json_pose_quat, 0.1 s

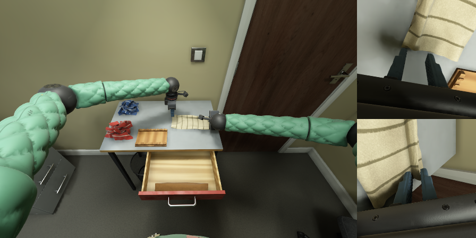R 799 -208 828, 73 0 -68, 68 0 73, 16. L 838 37 850, -1 0 -100, -100 0 1, 34. Base. Head 0 46. Camera 147 -2 1516, 69 0 -73, 0 -100 0
{"right": {"position": [0.799, -0.208, 0.828], "rotation": [0.282, 0.647, 0.650, 0.283], "gripper": 0.016}, "left": {"position": [0.838, 0.037, 0.850], "rotation": [0.002, 0.707, -0.707, -0.001], "gripper": 0.034}, "base": [0.000, 0.000, 0.000], "head": [0.000, 0.800]}

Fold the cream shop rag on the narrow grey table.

{"right": {"position": [0.786, -0.207, 0.846], "rotation": [0.246, 0.661, 0.664, 0.248], "gripper": 0.021}}
